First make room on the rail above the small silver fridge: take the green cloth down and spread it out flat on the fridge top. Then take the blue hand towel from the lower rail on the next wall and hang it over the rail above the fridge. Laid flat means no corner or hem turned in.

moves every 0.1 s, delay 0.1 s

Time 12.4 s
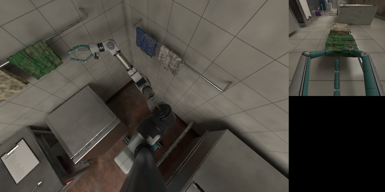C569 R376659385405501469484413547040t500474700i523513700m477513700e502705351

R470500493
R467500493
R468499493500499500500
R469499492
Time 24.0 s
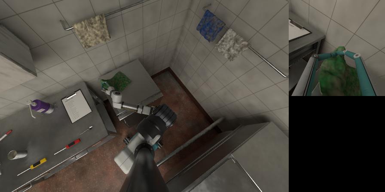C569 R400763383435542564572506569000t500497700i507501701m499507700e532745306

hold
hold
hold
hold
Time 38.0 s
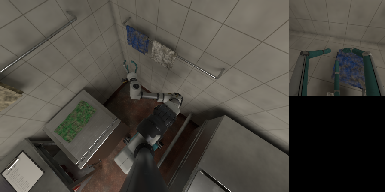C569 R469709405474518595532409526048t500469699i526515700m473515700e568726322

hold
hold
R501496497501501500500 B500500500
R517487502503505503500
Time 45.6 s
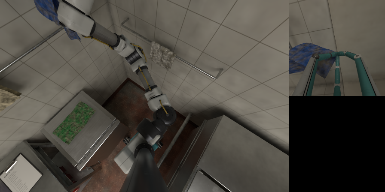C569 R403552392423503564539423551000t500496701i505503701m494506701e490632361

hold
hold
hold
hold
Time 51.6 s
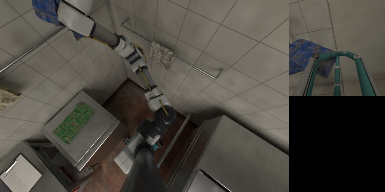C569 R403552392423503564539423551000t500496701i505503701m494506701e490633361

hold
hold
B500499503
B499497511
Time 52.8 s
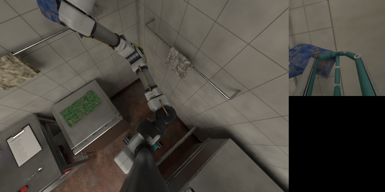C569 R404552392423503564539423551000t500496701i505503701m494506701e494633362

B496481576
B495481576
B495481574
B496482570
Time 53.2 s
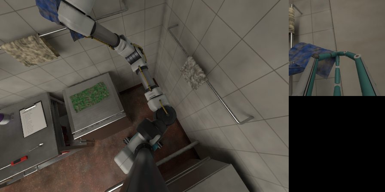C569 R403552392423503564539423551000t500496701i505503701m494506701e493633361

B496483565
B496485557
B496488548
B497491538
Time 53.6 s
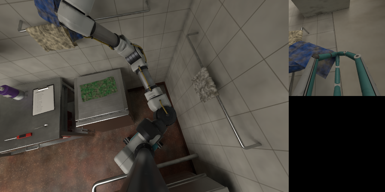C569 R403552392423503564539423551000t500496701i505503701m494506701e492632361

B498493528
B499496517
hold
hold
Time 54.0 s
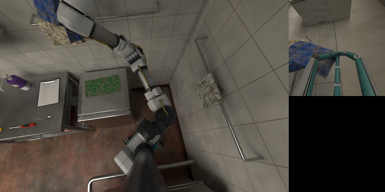C569 R403552391423503564539423551000t500496701i505503701m494506701e490632361

hold
hold
hold
hold
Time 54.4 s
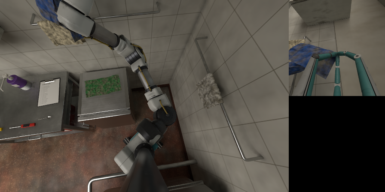C569 R403552391423503564539423551000t500496701i505503701m494506701e490632361

hold
hold
hold
hold
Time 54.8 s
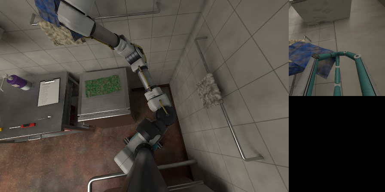C569 R403552392423503564539423551000t500496701i505503701m494506701e490633361

hold
hold
hold
hold
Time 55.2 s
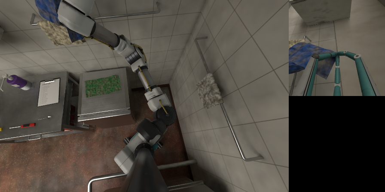C569 R403552392423503564539423551000t500496701i505503701m494506701e490633361

hold
hold
hold
hold
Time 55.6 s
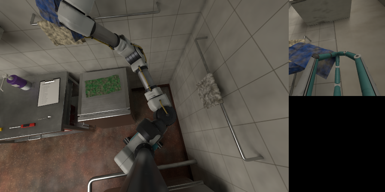C569 R403552392423503564539423551000t500496701i505503701m494506701e490633361

hold
hold
hold
hold
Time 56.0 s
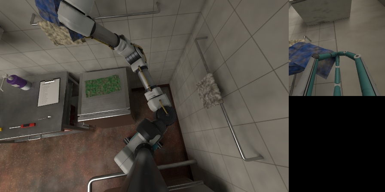C569 R403552392423503564539423551000t500496701i505503701m494506701e490633361

hold
hold
hold
hold
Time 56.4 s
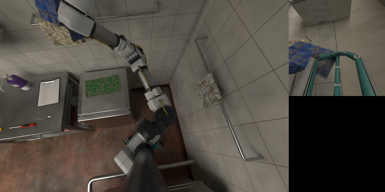C569 R403552392423503564539423551000t500496701i505503701m494506701e490633361

hold
hold
hold
hold
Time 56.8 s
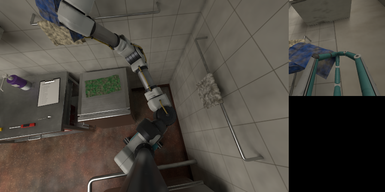C569 R403552392423503564539423551000t500496701i505503701m494506701e490633361

hold
hold
hold
hold
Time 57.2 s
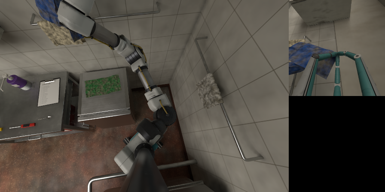C569 R403552392423503564539423551000t500496701i505503701m494506701e490633361

hold
hold
hold
hold
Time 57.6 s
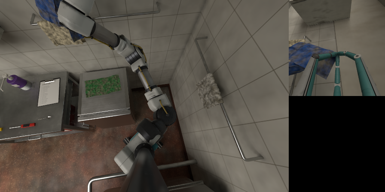C569 R403552392423503564539423551000t500496701i505503701m494506701e490633361

hold
hold
hold
hold
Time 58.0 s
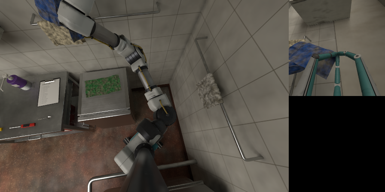C569 R403552392423503564539423551000t500496701i505503701m494506701e490633361

hold
hold
R503497500500499501500
R515490513501495504500
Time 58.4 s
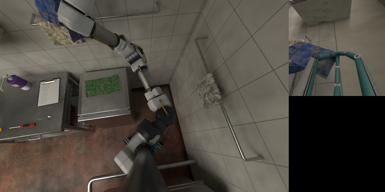C569 R403552392423503564539423551000t500496701i505503701m494506701e490633361

R530483530501490508500
R541478543501486511500
R546476548501484513500
R546475547501484513500
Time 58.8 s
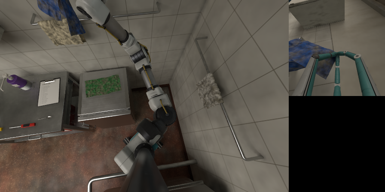C569 R413546402416495554539427555000t500496701i505503701m494506701e497636365

R543475545501485513500
R539476544501485513500
R534479543501486513500
R527483541501489510500
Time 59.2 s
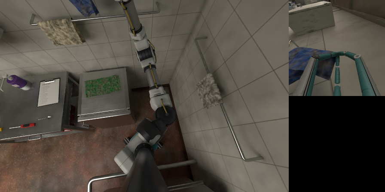C569 R427537418409481537539432562000t500496701i505503701m494506701e506638368

R520487540501493506500
R510491538501497503500
R504494536
R499497535
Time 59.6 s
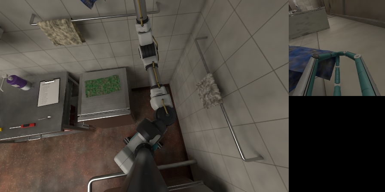C569 R433533432408474529539435565000t500496701i505503701m495506701e510633368

R498498536i483490492
R498499536
R499499534
R499499522
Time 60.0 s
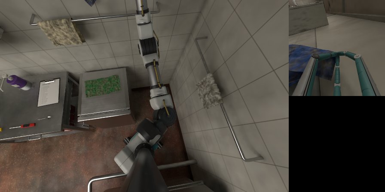C569 R433532446408474529539435565000t500496701i505503701m495506701e510622364

hold
hold
hold
hold
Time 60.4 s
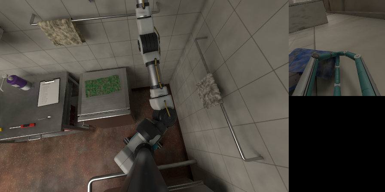C569 R432532451408474529539435565000t500496701i505503701m495506701e510612361

hold
hold
R501500495
R501500494
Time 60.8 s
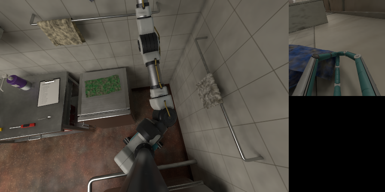C569 R432532451408474529539435565000t500496701i505503701m495506701e510612361

hold
hold
hold
hold
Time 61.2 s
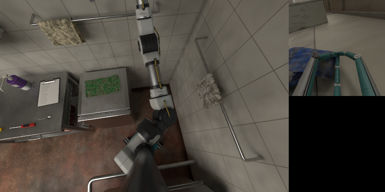C569 R433532451408474529539435565000t500496701i505503701m495506701e510614362

hold
hold
hold
R500513496500500498500
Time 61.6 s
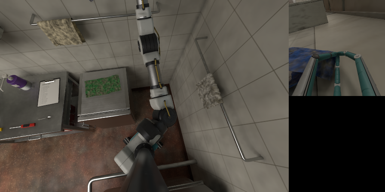C569 R433532451408474529539435565000t500496701i505503701m495506701e510614362

R500527496500500496500
R500538497501499494500
R501540497501499494500
R501540496501499494500e512534513
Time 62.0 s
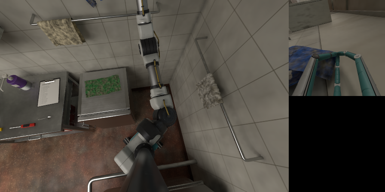C569 R432542451407479529536433565000t500496701i505503701m495506701e510622365

R501539495501499494500
R500540495501499493500
R500540494501499493500
R500540493501499493500
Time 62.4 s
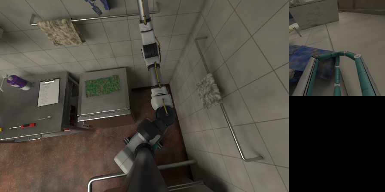C569 R432557450405486528530430564000t500496701i505503701m495506701e514635369

R501539490501499494500
R502538486501499494500
R503538481501499495500
R503537476501499495500
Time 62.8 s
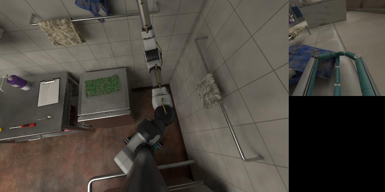C569 R433572447404492528524427564000t500496701i505503701m494506701e518647371

R503538472501499496500
R504537469500499496500
R505538467500500496500
R506539465
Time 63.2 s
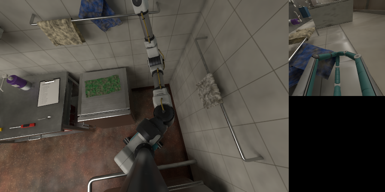C569 R434586438404497527520426564000t500496701i505503701m494506701e524662371

R506543464501499497500
R507546464
R509550465
R510553466
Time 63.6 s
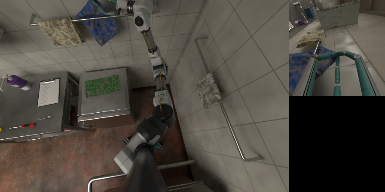C569 R436602427404499527518425563000t500496701i505503701m494506701e533678369

R510556469500500499500
R510558476502501499500
R509561484504503498500
R508561493506504498500
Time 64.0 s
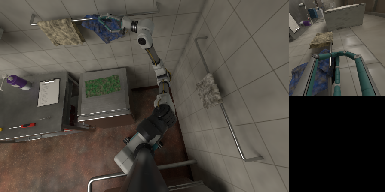C569 R440622418404500528519424562000t500496701i505503701m494506701e542697361

R508560500506505498500
R506555507506504498500
R505550512506503497500e510527476
R503542518506503497500
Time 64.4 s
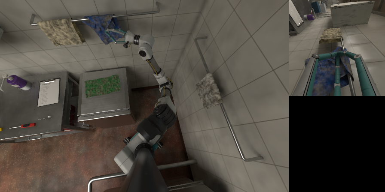C569 R443643419406500533520419555000t500496701i505503701m495506701e549712350

R502537521506502497500
R501534523505502498500
R501530522505502498500
R501521514
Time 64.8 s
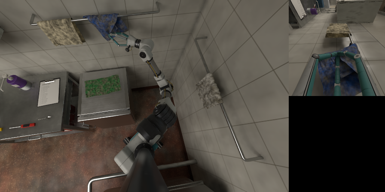C569 R443657427407500536519415549000t500496701i505503701m495506701e550717345

R500510506502501499500
hold
hold
R500498498
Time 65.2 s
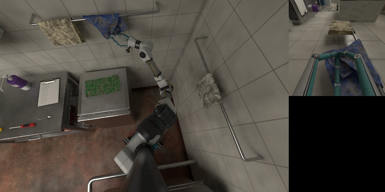C569 R444661430407500537518414547000t500496701i505503701m495506701e551718344

hold
hold
R500497499
R499497500
